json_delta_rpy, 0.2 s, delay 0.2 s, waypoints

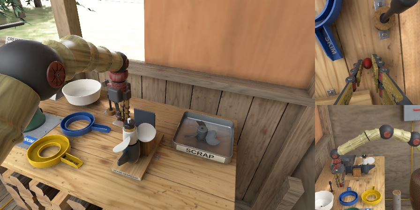R 775 -129 24, -1 0 -100, 88 -47 -1, 22. Camera 71 -291 579, 83 0 -55, 2 -100 3

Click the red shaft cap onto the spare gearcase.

{"arm": {"position": {"x": -1.9, "y": -0.4, "z": 29.9}, "rotation": {"roll": -0.3, "pitch": 0.0, "yaw": 0.0}, "grip": 0.00}}
